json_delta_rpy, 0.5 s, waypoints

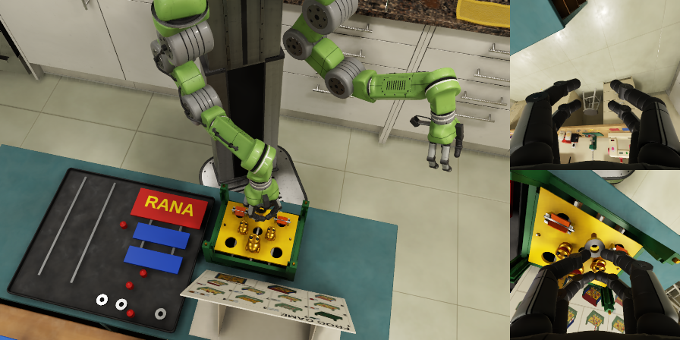R 434 -94 139, 15 2 -99, 1 100 2, 13, tips 18 -13 146, 18 16 147, -18 7 144, -18 -7 144. L 480 432 255, 37 21 -90, -60 80 -5, 43, tips 18 30 146, 18 -29 146, -18 -30 146, -18 29 146. Base. Camera 980 -287 1363, -49 15 -86, 30 96 0

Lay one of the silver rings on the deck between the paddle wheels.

{"right": {"position": {"x": 1.2, "y": 0.0, "z": -14.0}, "rotation": {"roll": -0.3, "pitch": 0.7, "yaw": 0.0}, "grip": 0.00, "thumb": {"thumb_x": 0.0, "thumb_y": 6.4, "thumb_z": -2.7}, "index": {"index_x": 0.0, "index_y": -10.0, "index_z": -4.0}, "middle": {"middle_x": 0.0, "middle_y": -1.1, "middle_z": -0.6}, "ring": {"ring_x": 0.0, "ring_y": 1.0, "ring_z": -0.5}}, "left": {"position": {"x": -0.4, "y": -0.1, "z": 0.3}, "thumb": {"thumb_x": 0.0, "thumb_y": -0.8, "thumb_z": 0.0}, "index": {"index_x": 0.0, "index_y": -0.1, "index_z": 0.0}, "middle": {"middle_x": 0.0, "middle_y": -0.1, "middle_z": 0.0}, "ring": {"ring_x": 0.0, "ring_y": 0.1, "ring_z": 0.0}}}
